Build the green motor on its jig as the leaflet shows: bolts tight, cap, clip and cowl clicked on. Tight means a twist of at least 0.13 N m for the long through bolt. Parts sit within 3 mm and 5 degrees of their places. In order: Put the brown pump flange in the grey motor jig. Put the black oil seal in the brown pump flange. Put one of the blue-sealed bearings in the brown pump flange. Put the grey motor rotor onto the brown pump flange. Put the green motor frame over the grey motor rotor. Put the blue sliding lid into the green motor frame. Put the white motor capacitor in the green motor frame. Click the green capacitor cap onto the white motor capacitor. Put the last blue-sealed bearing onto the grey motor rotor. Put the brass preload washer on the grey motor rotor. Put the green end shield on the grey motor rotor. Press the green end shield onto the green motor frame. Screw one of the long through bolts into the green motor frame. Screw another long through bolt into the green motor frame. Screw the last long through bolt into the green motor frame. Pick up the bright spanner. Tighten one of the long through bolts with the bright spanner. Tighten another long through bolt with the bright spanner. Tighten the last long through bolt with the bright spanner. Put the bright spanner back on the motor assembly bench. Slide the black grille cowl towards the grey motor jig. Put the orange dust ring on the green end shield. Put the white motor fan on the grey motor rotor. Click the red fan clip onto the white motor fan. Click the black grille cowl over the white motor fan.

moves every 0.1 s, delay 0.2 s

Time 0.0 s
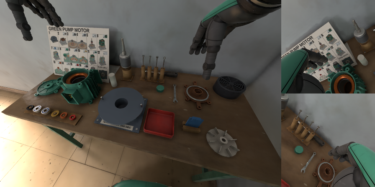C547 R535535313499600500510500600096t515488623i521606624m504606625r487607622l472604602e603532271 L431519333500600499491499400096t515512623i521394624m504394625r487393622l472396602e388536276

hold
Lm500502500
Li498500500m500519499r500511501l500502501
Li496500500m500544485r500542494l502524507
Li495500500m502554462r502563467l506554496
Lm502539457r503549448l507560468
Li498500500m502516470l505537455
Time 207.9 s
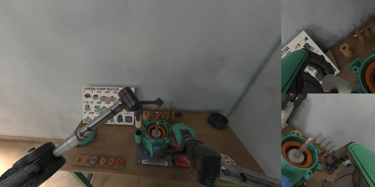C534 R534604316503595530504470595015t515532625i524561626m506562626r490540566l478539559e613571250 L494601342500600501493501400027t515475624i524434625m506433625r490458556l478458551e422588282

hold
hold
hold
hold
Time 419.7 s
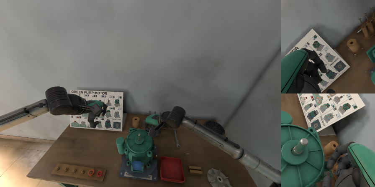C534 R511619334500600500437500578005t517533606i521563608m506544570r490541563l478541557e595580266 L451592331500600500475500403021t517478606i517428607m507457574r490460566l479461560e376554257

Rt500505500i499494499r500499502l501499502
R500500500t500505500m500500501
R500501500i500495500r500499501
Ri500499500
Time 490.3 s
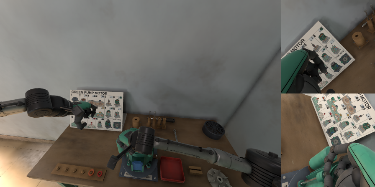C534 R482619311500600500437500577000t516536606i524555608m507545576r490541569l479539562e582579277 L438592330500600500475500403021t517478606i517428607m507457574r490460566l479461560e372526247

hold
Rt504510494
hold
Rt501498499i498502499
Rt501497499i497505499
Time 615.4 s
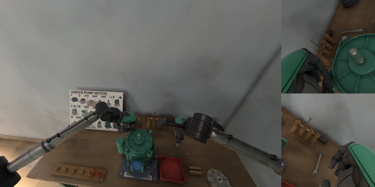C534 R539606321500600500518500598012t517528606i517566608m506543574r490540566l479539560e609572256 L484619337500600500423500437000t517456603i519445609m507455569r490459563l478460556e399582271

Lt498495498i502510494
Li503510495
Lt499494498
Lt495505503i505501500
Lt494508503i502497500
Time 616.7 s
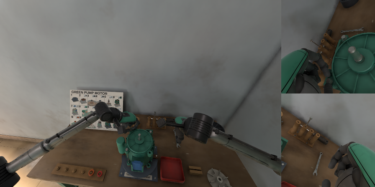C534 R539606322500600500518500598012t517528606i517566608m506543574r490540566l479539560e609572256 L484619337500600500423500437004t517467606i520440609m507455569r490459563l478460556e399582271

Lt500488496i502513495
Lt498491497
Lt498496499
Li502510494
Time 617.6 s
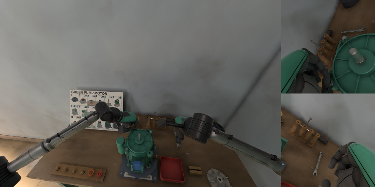C534 R539606321500600500518500598012t517528606i517566608m506543574r490540566l479539560e609572256 L484619337500600500423500437000t516456603i518445609m507455569r490459563l478460556e400582271

Lt500495498i499511494
Lt495507503i501497501
Lt493510503i504494501
Lt494510503
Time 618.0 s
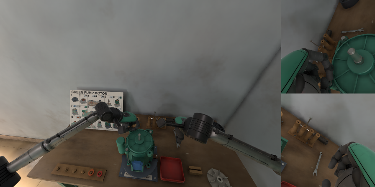C534 R539606322500600500518500598012t517528606i517566608m506543574r490540566l479539560e609572257 L484619337500600500422500437000t513455603i524449608m507455569r490459563l478460556e400583271

Lt500506501i500494501
Lt506504501i495494501
Lt510503500i492495501
Lt509502500i493498500
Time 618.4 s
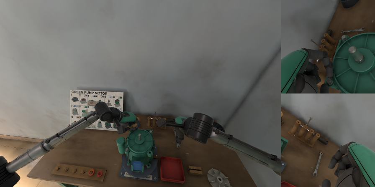C534 R539606322500600500518500598012t517528606i517566608m506543574r490540566l479539560e609572256 L484619337500600500423500437000t509464606i526443608m507455569r490459563l478460556e400582271

Lt505498499i496503499
Lt502492497i500510497
Lt501488495i502513495
Lt498490496i502513494
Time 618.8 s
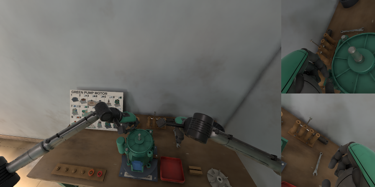C534 R539606322500600500518500598012t517528606i517566608m506543574r490540566l479539560e609572256 L484619337500600500423500437000t519464605i518442609m507455569r490459563l478460556e400582271

Li502511494
Lt498497499
Lt498496499
Li501511494
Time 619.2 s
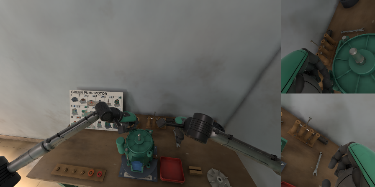C534 R539606321500600500518500598012t517528606i517566608m506543574r490540566l479539560e609572256 L484619337500600500423500437000t518456602i519445609m507455569r490459563l478460556e399582271

Lt499496498
Lt499495498
hold
hold
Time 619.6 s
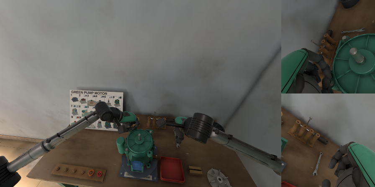C534 R539606322500600500518500598012t517528606i517566608m506543574r490540566l479539560e609572256 L484619337500600500423500437000t516456603i522446609m507455569r490459563l478460556e400582271

Lt494505503i504501500
Lt492508503i506499500
Lt492508502i505497500
Lt497506501i501496500
Lt504505500i497495500
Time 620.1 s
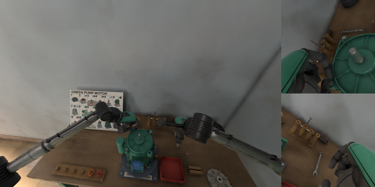C534 R539606322500600500518500598012t517528606i517566608m506543574r490540566l479539560e609572256 L484619337500600500423500437000t510460605i526446609m507455569r490459563l478460556e400582271

Lt509504500i493495501
Lt510503500i492496501
Lt506500500i494500500
L500500500t503494498i499507497
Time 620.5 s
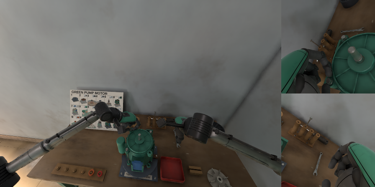C534 R539606322500600500518500598012t517528606i517566608m506543574r490540566l479539560e609572256 L484619337500600500423500437003t513466606i523441609m507455569r490459563l478460556e400582271

Lt501489496i502513495
Lt500488495i502513495
Lt498490496
Lt498489495
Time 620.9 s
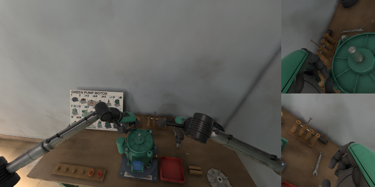C534 R539606322500600500518500598012t517528606i517566608m506543574r490540566l479539560e609572256 L484619337500600500423500437000t519464605i519442609m507455569r490459563l478460556e400582271

hold
Lt499488494i503513493
hold
Lt500487494i503513494
Lt500487494
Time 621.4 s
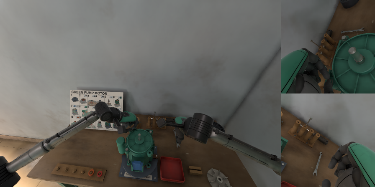C534 R539606322500600500518500598012t517528606i517566608m506543574r490540566l479539560e609572256 L484619337500600500423500437000t516463607i518443610m507455569r490459563l478460556e400582271

hold
hold
Lt494500499i502500499
Lt492502499i504498499
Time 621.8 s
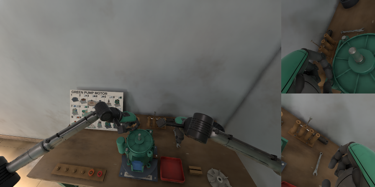C534 R539606322500600500518500598012t517528606i517566608m506543574r490540566l479539560e609572257 L484619337500600500423500437000t514462607i524445610m507455569r490459563l478460556e400582271

Lt494502499
Lt501503499i499495500
Lt508503500i495494501
Lt511503500i492495501
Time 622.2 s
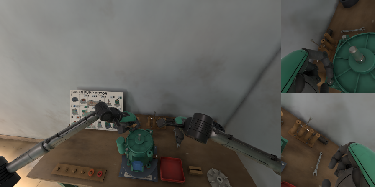C534 R539606321500600500518500598012t517528606i517566608m506543574r490540566l479539560e609572256 L484619337500600500423500437000t507464606i527445608m507455569r490459563l478460556e400582271

Lt508501500i493499500
Lt504497499i497505499
Lt501491497i500511497
Lt501488495i502513495
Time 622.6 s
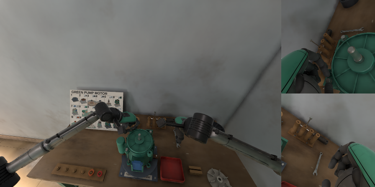C534 R539606322500600500518500598012t517528606i517566608m506543574r490540566l479539560e609572256 L484619337500600500423500437004t518466606i518439609m507455569r490459563l478460556e400582271

Lt498490496i502512494
Lt498489495
Li502513493
Lt499489494
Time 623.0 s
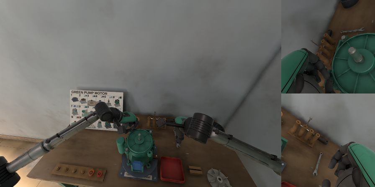C534 R539606322500600500518500598012t517528606i517566608m506543574r490540566l479539560e609572256 L484619337500600500423500437000t518463606i518443610m507455569r490459563l478460556e400582271

Lt499488494
hold
Lt500487494i503513494
hold
Lt501487494i499513493
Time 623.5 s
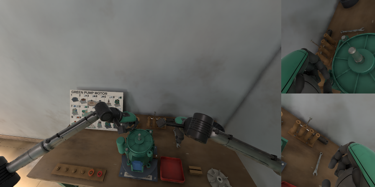C534 R539606322500600500518500598012t517528606i517566608m506543574r490540566l479539560e609572256 L484619337500600500423500437000t515463607i519443610m507455569r490459563l478460556e400582271

Lt495499499i499500499
Lt493501499i501498500
Lt494502499i502497500
Lt500503499i501496500
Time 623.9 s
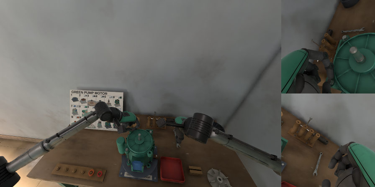C534 R539606322500600500518500598012t517528606i517566608m506543574r490540566l479539560e609572256 L484619337500600500423500436000t511462607i526446609m507455569r490459563l478460556e400582271

Lt505503499i496494500
Lt509503500i492494501
Lt509503500i492496501
Lt506499500i496502500
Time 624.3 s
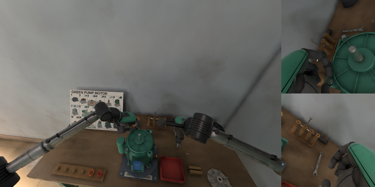C534 R539606322500600500518500598012t517528606i517566608m506543574r490540566l479539560e609572256 L484619337500600500423500437002t511465605i524441608m507455569r490459563l478460556e400582271

Lt503494498i500509498
Lt501488496i502513495
Lt498489496i502513495
Li502512494
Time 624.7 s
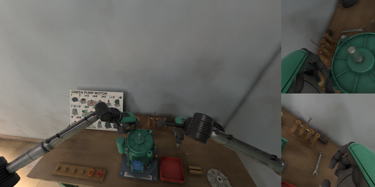C534 R539606322500600500518500598012t517528606i517566608m506543574r490540566l479539560e609572256 L484619337500600500423500437000t519464605i519443609m507455569r490459563l478460556e400582271

hold
Lt499489494i501512493
Lt500488494i501512493
Lt500488494i502513493
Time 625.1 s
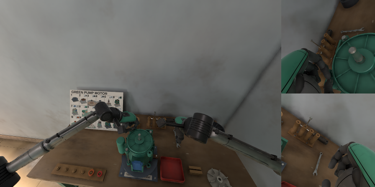C534 R539606322500600500518500598012t517528606i517566608m506543574r490540566l479539560e609572256 L484619337500600500422500437000t516463607i519443610m507455569r490459563l478460556e400582271

hold
Lt500487494i496512493
hold
Lt496498499i500501499
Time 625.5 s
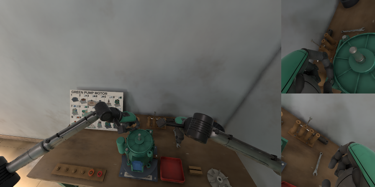C534 R539606322500600500518500598012t517528606i517566608m506543574r490540566l479539560e609572256 L484619337500600500423500436000t515463607i526446609m507455569r490459563l478460556e400582271

Lt496501499i505500499
Lt494502499i505499499
Lt497503499i502497499
Lt503503500i498496500
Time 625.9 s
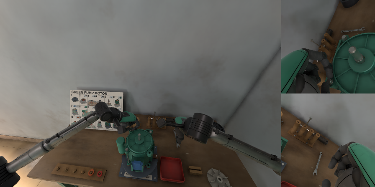C534 R539606322500600500518500598012t517528606i517566608m506543574r490540566l479539560e609572256 L483619337500600500423500436000t510462606i526445609m507455569r490459563l478460556e399582271

Lt509503500i494495501
Lt510503500i491496501
Lt507501500i494499500
L500499501t503496498i498506498
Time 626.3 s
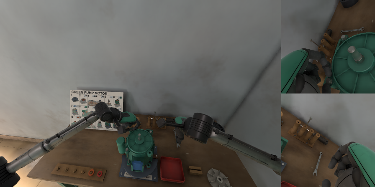C534 R539606322500600500518500598012t517528606i517566608m506543574r490540566l479539560e609572257 L484619337500600500423500437004t516466606i521440609m507455569r490459563l478460556e399582271

Lt501490497i501512496
Lt501488496i502513495
Lt498489496i502512494
hold
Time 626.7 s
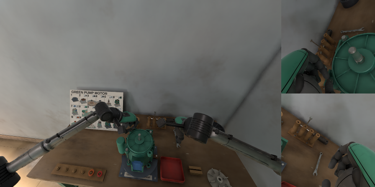C534 R539606322500600500518500598012t517528606i517566608m506543574r490540566l479539560e609572256 L484619337500600500423500437000t519464606i518443610m507455569r490459563l478460556e400582271

hold
Li503512493
hold
L500501499t500489494
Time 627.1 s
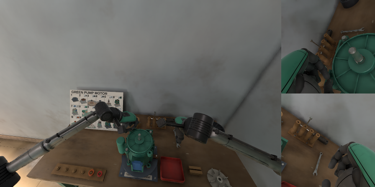C534 R539606322500600500518500598012t517528606i517566608m506543574r490540566l479539560e609572256 L484619337500600500423500437000t517463607i518443610m507455569r490459563l478460556e400582271

hold
hold
Li496510494
Lt503493496i497506496
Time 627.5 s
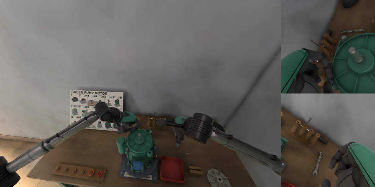C534 R539606322500600500518500598012t517528606i517566608m506543574r490540566l479539560e609572256 L484619337500600500423500437000t515462607i525445609m507455569r490459563l478460556e400582271

Lt502500498i499500499
Lt501504499i501494500
hold
Lt501504501i499495501
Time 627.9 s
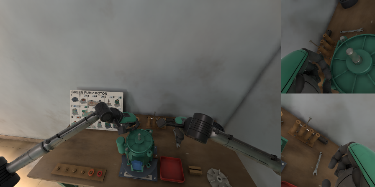C534 R539606322500600500518500598012t517528606i517566608m506543574r490540566l479539560e609572257 L484619337500600500422500437000t515463605i522444608m507455569r490459563l478460556e399583271

Lt503502500i498498500
Lt503501500i497499500
Lt499500500i501500500
Lt499500501i500499500m500501502r500500501l500500501
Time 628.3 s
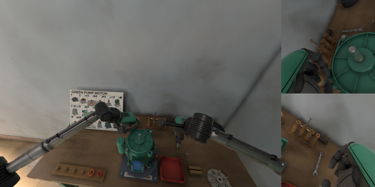C534 R539606322500600500518500598012t517528606i517566608m506543574r490540566l479539560e609572256 L484619337500600500423500437004t517467605i520439609m507455569r490459563l478460556e400582271

Lt500501501i498499499m499501505r500500502l501501503
Lr500501503
R503500499 L500494500t501504500i498497499r500500502l500500502
R512500495 L500480499m500500501l500500501
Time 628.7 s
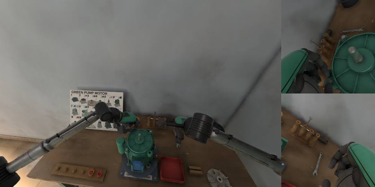C534 R539606322500600500518500598012t517528606i517566608m506543574r490540566l479539560e609572256 L484619337500600500423500437005t517467606i518438608m506456573r491459565l479461558e400582271

R520499492 L503468503500498500500
R523499491 L510464512500494500500
R522500492 L519471523500490500500
R518500493 L526487533500485500500
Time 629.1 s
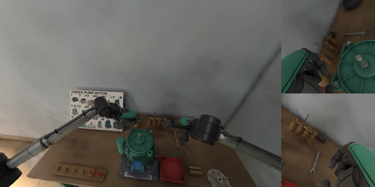C534 R545606320500600500518500598012t517528606i517566608m506543574r490540566l479539560e613570253 L485611338500600500424500435010t517471606i518435608m506456574r490459566l479461559e400581273

R513500496 L530501539500482500500
R507500498 L532507541500481500500
L532508542500481500500
L533508541501481500500
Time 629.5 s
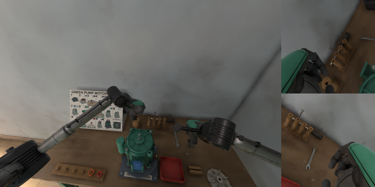C534 R551606317500600500518500598012t517528606i517566608m506543574r490540566l479539560e618564245 L496607354500600499442499419010t517471606i518435608m506456574r490459566l479461559e417582286

L533508541501481500500
L533508541501481500500
L532508541501481500500
L531508540501481500500
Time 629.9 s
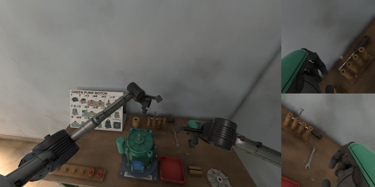C534 R551606317500600500518500598012t517528606i517566608m506543574r490540566l479539560e618564245 L508610368500600499462499408010t517471606i518435608m506456574r490459566l479461559e432581292

L527510535501483500500
L521517526501488500500e538476508
L513522516502492501500e524480505
L505523509e511489503
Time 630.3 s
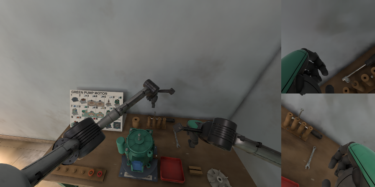C534 R551606317500600500518500598012t517528606i517566608m506543574r490540566l479539560e618564245 L520615384500600498486498401010t517471606i518435608m506456574r490459566l479461559e458570299

L501519503e503496501
L499512501
hold
hold
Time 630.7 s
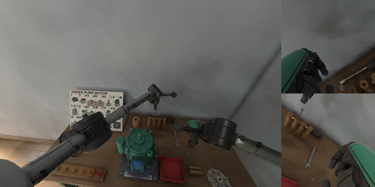C534 R551606317500600500518500598012t517528606i517566608m506543574r490540566l479539560e618564245 L521622387499600500490500401010t517471606i518435608m506456574r490459566l479461559e461567300

L500500499
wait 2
L500508499
L501517497e500501500
L502523496e501499500
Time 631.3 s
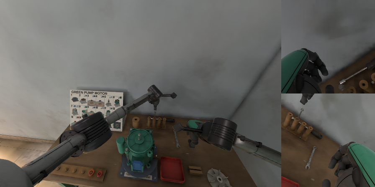C534 R551606317500600500518500598012t517528606i517566608m506543574r490540566l479539560e618564245 L521622387499600500490500401010t517471606i518435608m506456574r490459566l479461559e461567300

L501522498e502498500
L501519499e505498498
L500516499e505500498
L500509500e503499498
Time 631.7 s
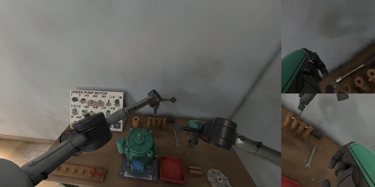C534 R551606317500600500518500598012t517528606i517566608m506543574r490540566l479539560e618564245 L522631385499600500490500401010t517471606i518435608m506456574r490459566l479461559e462567300

L499504500
hold
hold
Lt500496500i500504500
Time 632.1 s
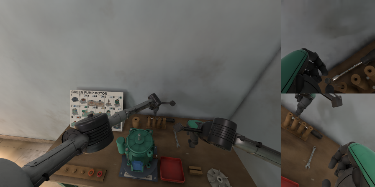C534 R551606317500600500518500598012t517528606i517566608m506543574r490540566l479539560e618564245 L522634385499600500490500401010t517471606i518435608m506456574r490459566l479461559e463567299

Lt500495500i500505500
hold
Li501505500
Li501505500
Lt501498500i501505500
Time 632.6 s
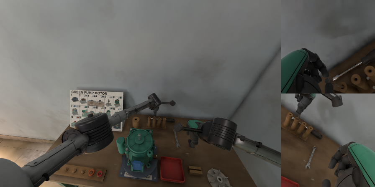C534 R551606317500600500518500598012t517528606i517566608m506543574r490540566l479539560e618564245 L522634385500600500490500401003t517466606i518440608m506457574r490459566l479461559e463567299

Lt501502500i500501500
Lt501499498i500502498m500500499
Lt500496497i500504497m500500497r500500497l500500498
Lt500494497i501505497l501500497
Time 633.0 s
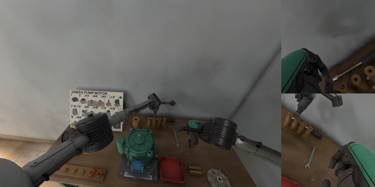C534 R551606317500600500518500598012t517528606i517566608m506543574r490540566l479539560e618564245 L522634385500600500490500401001t518466607i519443608m506457574r490459566l479461559e463567299

Lm500500497r499500497
Lt500494498i501507497m500500497r499500497l501499497
Lm500500497r500500497
Lm500500497l500500498
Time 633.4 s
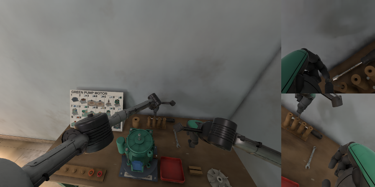C534 R551606317500600500518500598012t517528606i517566608m506543574r490540566l479539560e618564245 L522634385500600500490500401001t518466606i519443608m506456571r490459563l479461557e463567299

Lt500494497m500500497r500499497l500500498
hold
R502505505500501500500 L500491500m500500497r500499497l500499498
R504511512500503500500 L500479500e489491507
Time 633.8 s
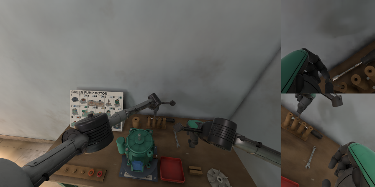C534 R551606317500600500518500598012t517528606i517566608m506543574r490540566l479539560e618564245 L522634385500600500490500401001t518466606i518443608m506456567r490459559l479461554e463567299

R506520520500505500500 L500463500e483486511
R508526527500507500500 L499452499m500499498r499499499l500499499e482483511
R510531531500508500500 L499445499t501493497
R510533534501509500500 L500441500i501506497m500499499l500499499
